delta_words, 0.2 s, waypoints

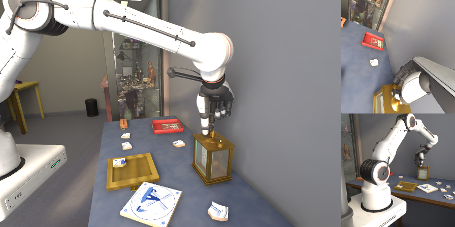R 127 241 592, -1 100 0, 36 0 93, 17, tips 21 47 177, 33 86 178, 9 85 178, -14 57 94, -30 56 84. Base. Camera 398, 0 30 96, 100 1 0

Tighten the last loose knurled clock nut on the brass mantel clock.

R right 0 cw 3 open 1t500498499i500496501m500501500r500500500l500501500 B500500500
